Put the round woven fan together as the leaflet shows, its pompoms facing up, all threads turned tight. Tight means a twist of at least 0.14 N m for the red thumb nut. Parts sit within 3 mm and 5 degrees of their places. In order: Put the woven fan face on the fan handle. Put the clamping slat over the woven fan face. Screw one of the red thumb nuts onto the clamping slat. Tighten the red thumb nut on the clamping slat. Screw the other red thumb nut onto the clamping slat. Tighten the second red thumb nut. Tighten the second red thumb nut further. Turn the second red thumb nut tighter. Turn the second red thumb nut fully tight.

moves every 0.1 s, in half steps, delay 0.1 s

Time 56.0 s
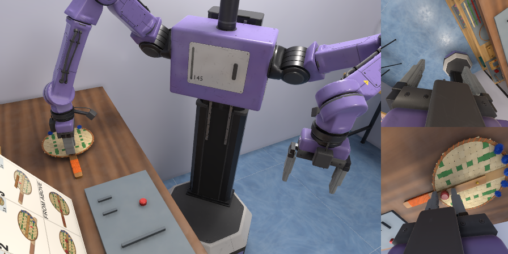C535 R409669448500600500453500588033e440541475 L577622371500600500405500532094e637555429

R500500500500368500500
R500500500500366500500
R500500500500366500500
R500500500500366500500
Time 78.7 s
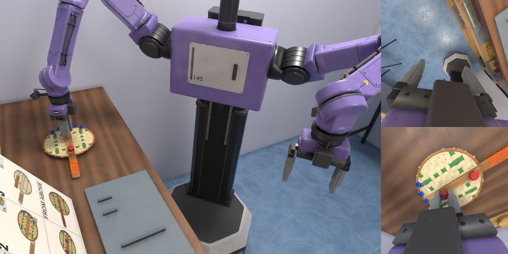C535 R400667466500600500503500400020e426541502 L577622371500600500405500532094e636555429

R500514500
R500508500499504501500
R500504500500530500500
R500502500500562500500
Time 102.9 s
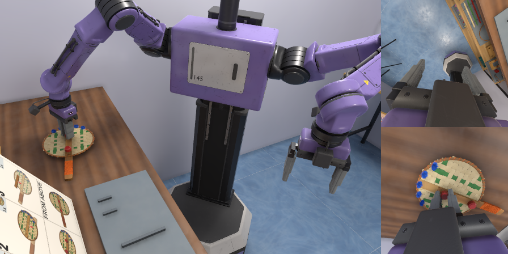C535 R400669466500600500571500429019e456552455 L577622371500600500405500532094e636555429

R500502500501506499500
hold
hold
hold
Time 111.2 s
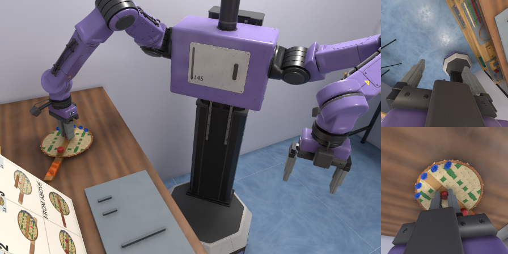C535 R400670466500600499582500443020e455553455 L577622371500600500405500532094e637555429

hold
hold
hold
R501510501501510499500
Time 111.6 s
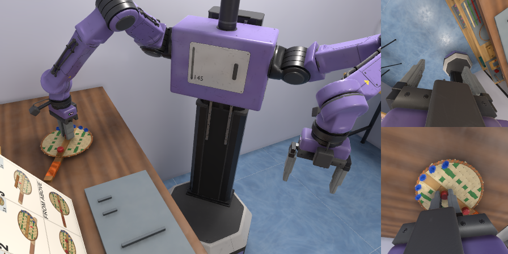C535 R400670466500600500580500440020e456553455 L577622371500600500405500532094e636555429

R501510501501520499500
R501510501501526499500
R501510501501528499500
R499510501499524499500
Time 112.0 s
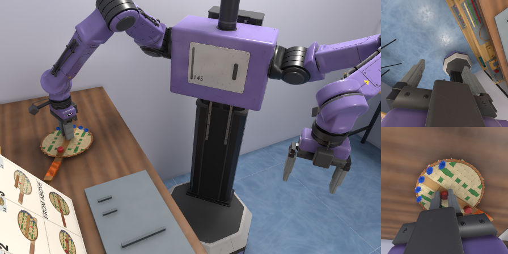C535 R400670466500600500572500431020e456553455 L577622371500600500405500532094e636555429

R499510501499516499500
hold
R501508501501504499500
hold
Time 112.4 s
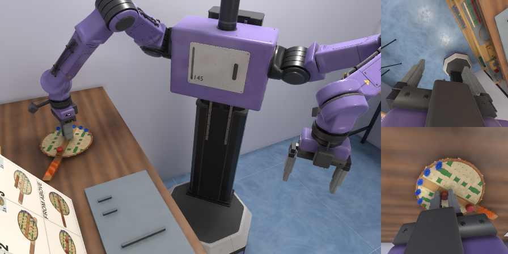C535 R400670466500600499566500425020e455553455 L577622371500600500405500532094e637555429

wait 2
R501506501
R501504501
R501502501
R501500501500500500520
hold
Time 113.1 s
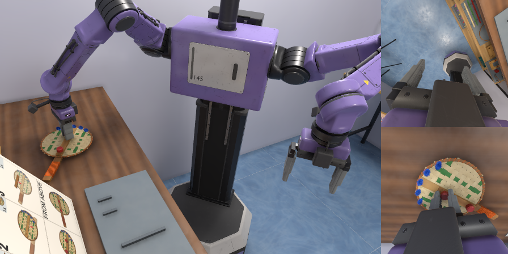C535 R400670466500600500565500424021e456553455 L577622371500600500405500532094e636555429

hold
hold
hold
R500496500
R500488500
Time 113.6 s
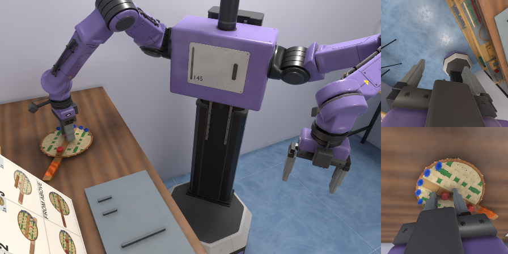C535 R401670466500600500565500424040e456553455 L577622371500600500405500532094e636555429

R500470500e520490500
R500450500501500499540
R500428500501500499540
R500414500500500500536
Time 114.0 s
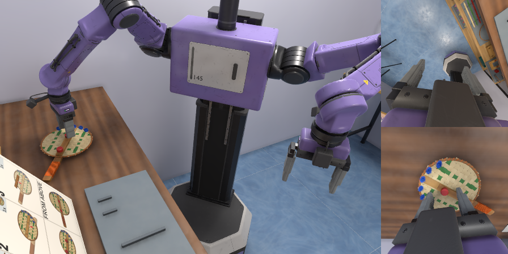C535 R400661466500600500565500424080e461549456 L577622371500600500405500532094e636555429

R501410501
R501414501e546470519
R499432501
R500454500
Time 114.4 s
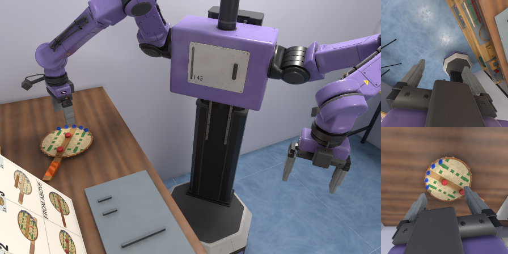C535 R401647466500600500565500424094e468543459 L577622371500600500405500532094e636555429

R500476500
hold
hold
hold
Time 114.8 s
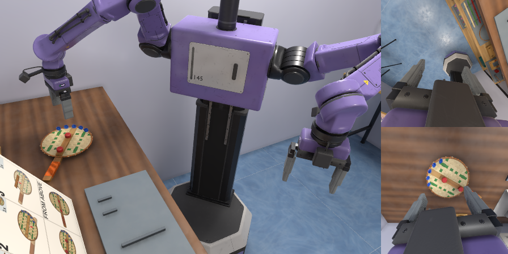C535 R401642466500600500565500424094e471542461 L577622371500600500405500532094e636555429

hold
hold
hold
hold
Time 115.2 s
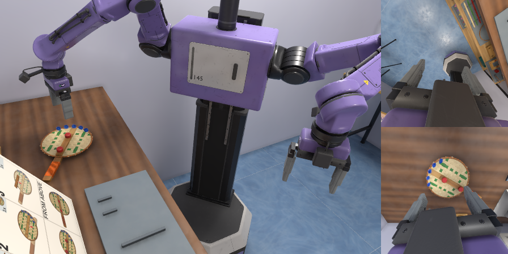C535 R401643466500600500565500424094e471542461 L577622371500600500405500532094e636555429

hold
hold
hold
hold
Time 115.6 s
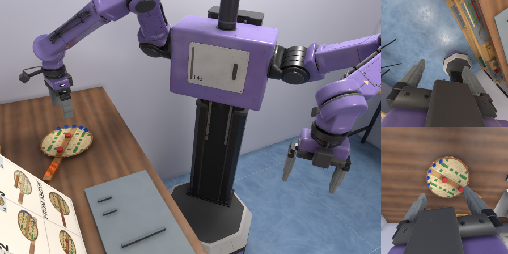C535 R401643466500600500565500424094e471542461 L577622371500600500405500532094e636555429

done
